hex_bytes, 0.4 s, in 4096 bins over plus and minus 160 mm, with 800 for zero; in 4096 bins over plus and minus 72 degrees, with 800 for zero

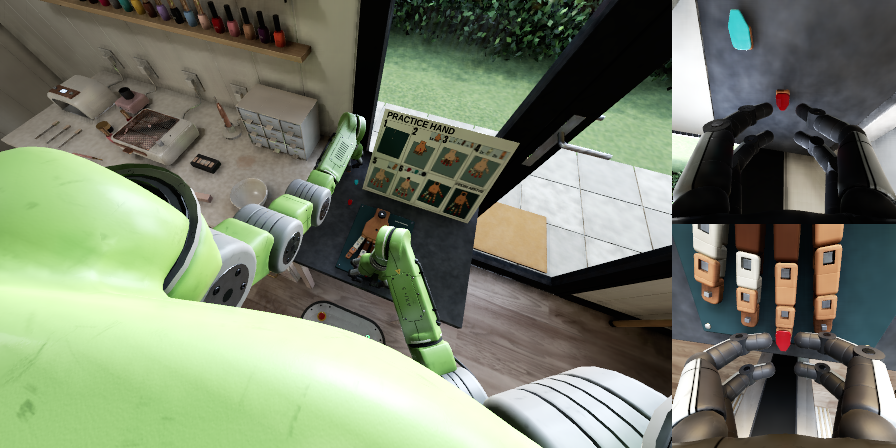R 97 735 168, -14 99 -8, 96 11 -27, 21, tips 19 -19 130, 18 18 131, -18 19 131, -18 -18 131. L 54 726 652, 3 95 32, -100 0 10, 25, tips 18 20 147, 18 -20 147, -18 -20 147, -18 20 146. Base. Camera 761, 0 90 44, 100 0 0

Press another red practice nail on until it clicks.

7FB7FD7DC800800800D48800800800800800800800800800800800800800800800800800800C5780082F80C8007CF80C8007CA805800830804800800800
